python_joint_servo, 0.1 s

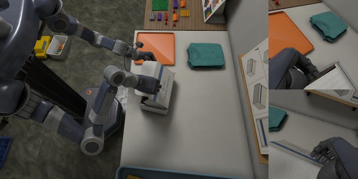R joints 20 57 -59 102 27 -91 70, 536 -16 201, 9 34 -94, 98 -17 3, 53, tips 15 13 124, 21 81 126, 4 81 125, -13 81 122, -28 84 109. L joints 38 29 -66 106 -2 -80 120, 561 121 116, 58 -53 -62, -45 -84 30, 3, tips 15 -36 125, 21 -54 126, 4 -53 126, -12 -47 121, -27 -49 109. Torso joints 527. Base. Camera 547 -346 901, -11 38 -92, 99 9 -8
right.servo_j([0.347, 1.001, -1.027, 1.780, 0.480, -1.585, 1.227])
right.gripper.move(0.053)
right.move_thumb(0.015, 0.013, 0.124)
right.move_index(0.021, 0.081, 0.126)
right.move_middle(0.004, 0.081, 0.125)
right.move_ring(-0.013, 0.081, 0.122)
right.move_little(-0.028, 0.084, 0.109)
left.servo_j([0.655, 0.513, -1.144, 1.851, -0.039, -1.396, 2.095])
left.gripper.move(0.003)
left.move_thumb(0.015, -0.036, 0.125)
left.move_index(0.021, -0.054, 0.126)
left.move_middle(0.004, -0.053, 0.126)
left.move_ring(-0.012, -0.047, 0.121)
left.move_little(-0.027, -0.049, 0.109)
torso.move(0.527)
base.move(0.000, 0.000, 0.000)

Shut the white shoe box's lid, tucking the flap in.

right.servo_j([0.347, 1.000, -1.029, 1.782, 0.476, -1.588, 1.229])
right.move_little(-0.028, 0.083, 0.109)
left.servo_j([0.655, 0.515, -1.142, 1.844, -0.028, -1.394, 2.089])
left.gripper.move(0.008)
left.move_thumb(0.015, -0.033, 0.125)
left.move_index(0.021, -0.058, 0.126)
left.move_middle(0.004, -0.057, 0.126)
left.move_ring(-0.012, -0.051, 0.121)
left.move_little(-0.028, -0.052, 0.109)
